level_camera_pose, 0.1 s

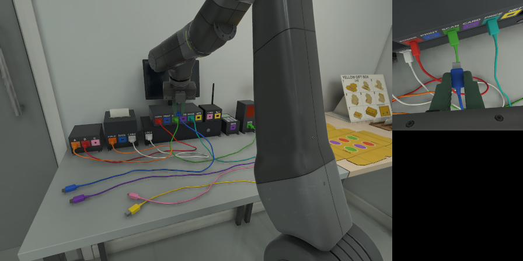R -60 233 728, -6 93 35, 99 0 17, 15. Base. Camera 1195, 1 39 92, 100 -3 0
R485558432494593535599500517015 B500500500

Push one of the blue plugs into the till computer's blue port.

R478565433489593535596500528000
